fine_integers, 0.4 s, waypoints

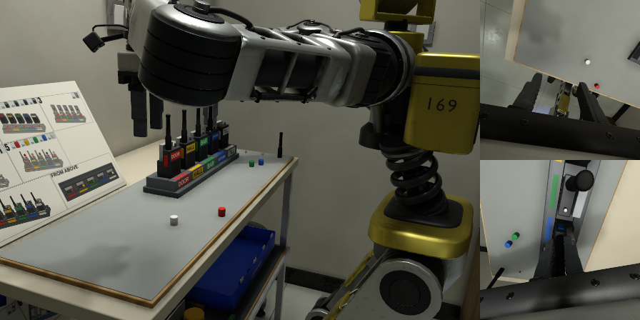R 547 -128 954, 0 0 -100, 83 56 0, 14. L 350 336 1038, 0 0 -100, 33 -94 0, 54. Base. Camera -120 833 1180, 48 -83 -28, -86 -51 4
54667,-12787,95441,14783,27709,-27,1384,35014,33599,103838,30928,5302,17,5417,0,0,0

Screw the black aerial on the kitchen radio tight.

54790,-12820,95439,26015,17647,-44,896,35037,33596,103894,30930,5303,17,5417,-1,3,5
